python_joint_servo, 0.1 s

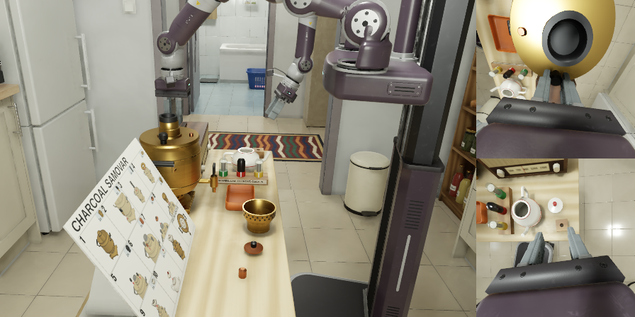R joints 31 5 96 77 126 29 3, 343 -259 185, 47 17 -87, 35 -94 0, 46. L joints -5 70 -9 75 1 43 -77, 576 143 258, 0 -1 -100, 99 14 0, 23. Torso joints 853. Base. Camera 122 1208 608, 21 -90 -38, -97 -24 2
right.servo_j([0.548, 0.093, 1.680, 1.336, 2.199, 0.502, 0.048])
right.gripper.move(0.046)
left.servo_j([-0.086, 1.223, -0.150, 1.314, 0.009, 0.755, -1.349])
left.gripper.move(0.023)
torso.move(0.853)
base.move(0.000, 0.000, 0.000)

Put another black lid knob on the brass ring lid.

left.servo_j([-0.085, 1.214, -0.137, 1.310, 0.006, 0.753, -1.810])
left.gripper.move(0.019)
